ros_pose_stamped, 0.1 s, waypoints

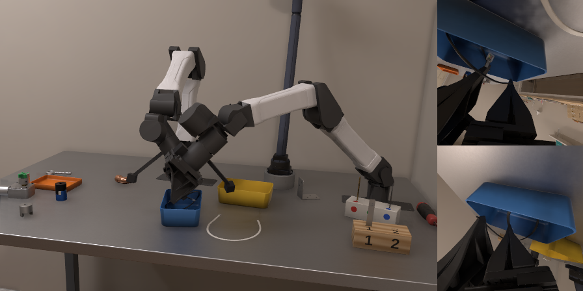R 360 -201 59, 17 65 -74, -83 -31 -46, 0. L 410 -202 66, 29 -64 -71, 88 47 -7, 0. Camera 1321 158 434, -94 -26 -23, -28 96 3
right_pose: {position: {x: 0.3600, y: -0.2014, z: 0.0589}, orientation: {x: -0.803, y: 0.474, z: 0.099, w: 0.348}}
right_gripper: {position: 0.0000}
left_pose: {position: {x: 0.4103, y: -0.2017, z: 0.0658}, orientation: {x: 0.464, y: 0.800, z: -0.221, w: 0.310}}
left_gripper: {position: 0.0000}

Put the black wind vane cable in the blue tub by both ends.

right_pose: {position: {x: 0.3618, y: -0.1980, z: 0.0392}, orientation: {x: -0.804, y: 0.477, z: 0.103, w: 0.340}}
left_pose: {position: {x: 0.4098, y: -0.2018, z: 0.0416}, orientation: {x: 0.464, y: 0.801, z: -0.220, w: 0.307}}
